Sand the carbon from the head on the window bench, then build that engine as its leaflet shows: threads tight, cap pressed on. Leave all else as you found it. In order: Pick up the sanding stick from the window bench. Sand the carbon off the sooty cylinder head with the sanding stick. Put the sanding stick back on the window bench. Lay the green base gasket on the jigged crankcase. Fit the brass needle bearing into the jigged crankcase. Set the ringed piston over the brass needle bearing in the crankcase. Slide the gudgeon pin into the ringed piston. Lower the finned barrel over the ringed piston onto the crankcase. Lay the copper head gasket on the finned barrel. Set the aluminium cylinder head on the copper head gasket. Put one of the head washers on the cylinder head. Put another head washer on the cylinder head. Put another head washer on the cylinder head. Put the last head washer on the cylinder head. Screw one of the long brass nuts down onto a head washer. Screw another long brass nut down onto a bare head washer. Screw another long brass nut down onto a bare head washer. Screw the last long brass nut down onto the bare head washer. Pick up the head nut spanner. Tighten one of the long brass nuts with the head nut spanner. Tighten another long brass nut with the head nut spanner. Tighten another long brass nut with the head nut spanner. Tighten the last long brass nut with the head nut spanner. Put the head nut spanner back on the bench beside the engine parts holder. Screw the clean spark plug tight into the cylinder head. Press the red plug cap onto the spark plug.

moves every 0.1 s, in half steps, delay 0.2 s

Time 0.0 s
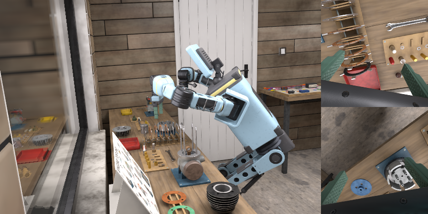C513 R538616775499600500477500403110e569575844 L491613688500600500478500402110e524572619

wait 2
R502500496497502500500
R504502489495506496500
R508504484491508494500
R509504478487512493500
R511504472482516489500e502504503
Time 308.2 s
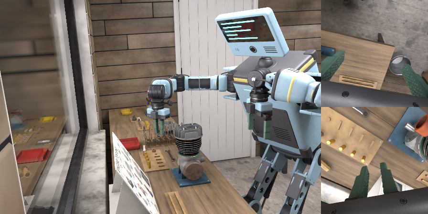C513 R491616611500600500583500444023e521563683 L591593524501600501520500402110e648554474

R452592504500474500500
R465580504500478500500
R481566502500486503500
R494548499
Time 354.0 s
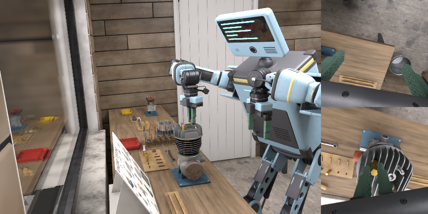C513 R533597595499600500552500415012e522539671 L591593524501600501520500402110e648554474

R501502502500608500500e507480500
R501502502499608498500
R501502502500610500500
R500502500500610500500e508480497
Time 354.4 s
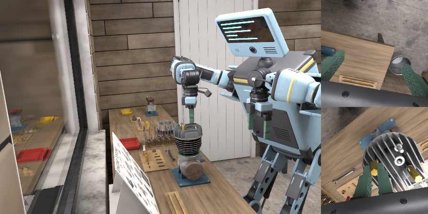C513 R533597595499600500472500404012e524535671 L591593524501600501520500402110e648554474

R502502499500600500500
R502502499500564500500
hold
hold
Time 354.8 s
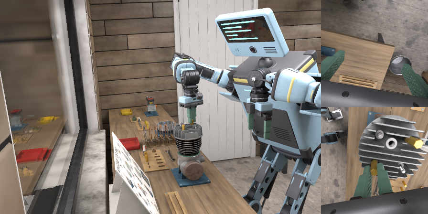C513 R533597595499600500413499450012e525531670 L591593524501600501520500402110e648554474

hold
R500500500500500500500
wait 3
R500500500500500500510
R500500500500500500509
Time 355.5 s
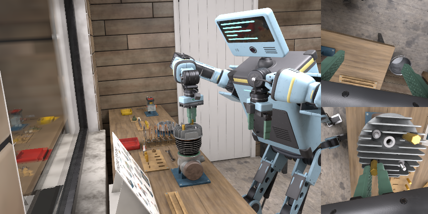C513 R533597595499600500411499454012e525531671 L591593524501600501520500402110e648554474

hold
hold
R500500500500482500500
R500500500500438500500
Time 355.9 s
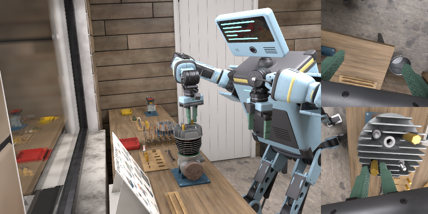C513 R533597595499600500411499454021e525531671 L591593524501600501520500402110e648554474

R502502499500404500500e493518500
R500502500500390500500
R500500500500388500500e493520500
R500500500502386499500
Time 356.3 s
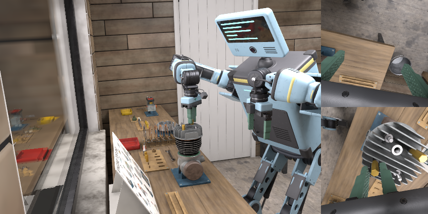C513 R533597595499600500446499416021e524533671 L591593524501600501520500402110e648554474

R500500500502386499500e494516499
R500500500500386500500
R500500500500384500500e496514501
R500500500500384500500
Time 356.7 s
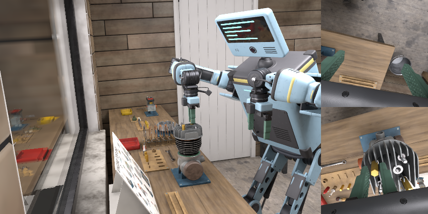C513 R533597595500600500529500404021e523538671 L591593524501600501520500402110e648554474

R500500500500386500500
R500500500500386500500e496514498
R500500500500386500500
R500500500500386500500e497512500
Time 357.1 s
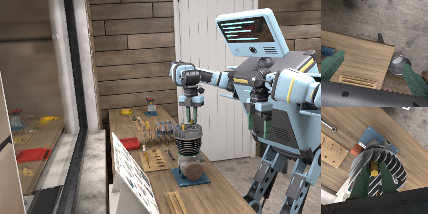C513 R533597595500600500592500461021e522542671 L591593524501600501520500402110e648554474

R500502500500384500500
R500500500500384500500
R500500500500384500500e498510494
R500500500500386500500
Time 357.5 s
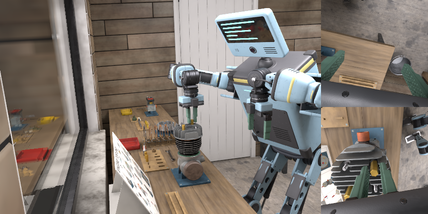C513 R533597595500600500589501546021e521545671 L591593524501600501520500402110e648554474

R500500500500386500500
R500502500500386500500e498514497
R500498500500386500500
R500498500500384500500e497506500
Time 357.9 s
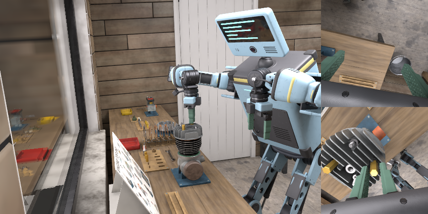C513 R533597595500600500523500597021e520548671 L591593524501600501520500402110e648554474

R500500500500384500500
R500500500500386500500
R500500500500400500500e499508498
R500500500500444500500
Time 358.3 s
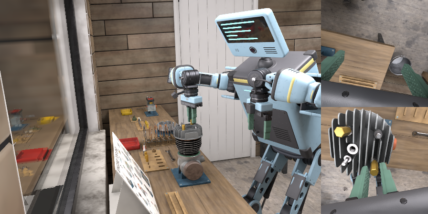C513 R533597595500600500439500580021e520550670 L591593524501600501520500402110e648554474

R500500500500482500500
hold
hold
R500500500499500498479
